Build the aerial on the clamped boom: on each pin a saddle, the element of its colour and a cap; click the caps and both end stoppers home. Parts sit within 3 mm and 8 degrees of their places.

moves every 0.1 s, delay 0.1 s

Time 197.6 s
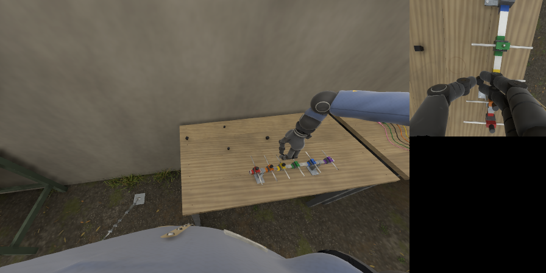C551 R615676355500600500514500401004t500486676i515513677m485513678e680546284

R541491480e516500458
R529495485e510502471
R517500491
R509505495
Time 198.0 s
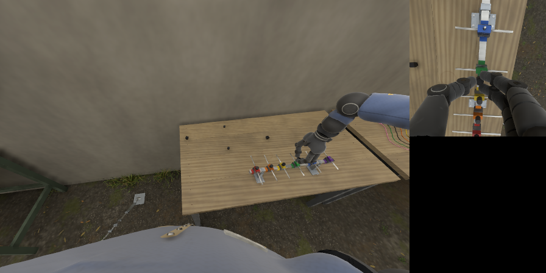C551 R631673348500600500514500401004t500486676i515513677m485513678e688545266

R503506498
R500506499
R499504499
R499502499
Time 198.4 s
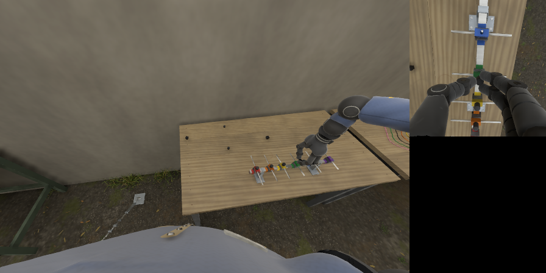C551 R633676347500600500514500401004t500486676i515513677m485513678e689547264

hold
R498500499
hold
hold
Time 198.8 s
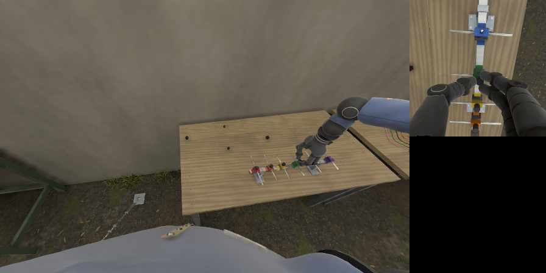C551 R633677347500600500514500401004t500486676i515513677m485513678e688547264

hold
R499498500
R499499501
R498501501
R498502500
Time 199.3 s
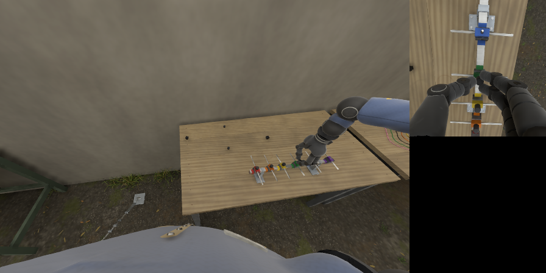C551 R633677347500600500514500401004t500486676i515513677m485513678e688547265

R498501499
R499501499
R499503499
R499504499
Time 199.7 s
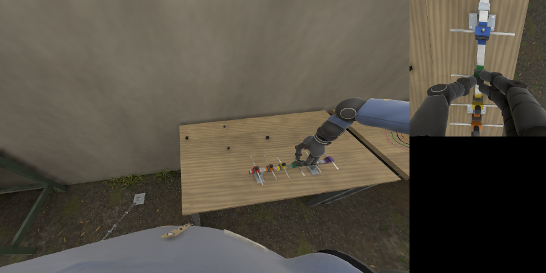C551 R633678347500600500514500401004t500486676i515513677m485513678e688548265

R498503499
hold
hold
hold
Rt500504499i500497499m500497499
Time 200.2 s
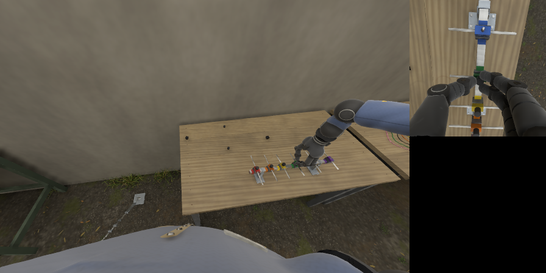C551 R633680347500600500514500401004t500486676i515513677m485513678e688548266

Rt500501500i500499500m500499500
Rt500499500i500502500m500501500
Rt500497500i500503500m500503500
Rt500496500i500504500m500504500
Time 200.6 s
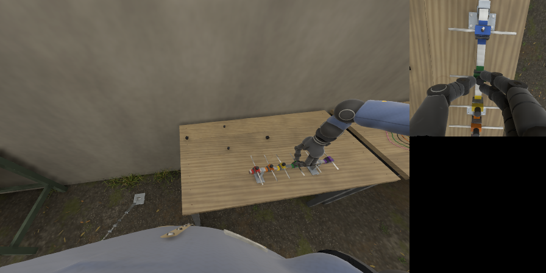C551 R633680347500600500514500401008t500484677i515515678m485515678e688548266

Rt500494500i500506500m500506500
Ri500506500
Ri500503500
Rm500501500
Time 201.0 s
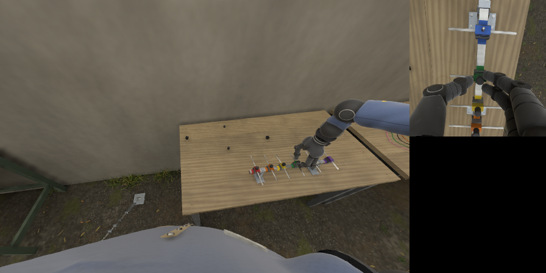C551 R633680347500600500514500401019t500479677i515521678m485520678e688548266

Ri500499500
R499496498
R499491497
R500487493
R501487488
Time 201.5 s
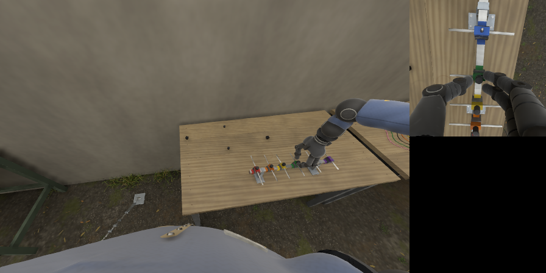C551 R633678346500600500514500401019t500478677i515520678m485521678e688548265

R501490485
R501495486
R500499490
R500501495e502499495
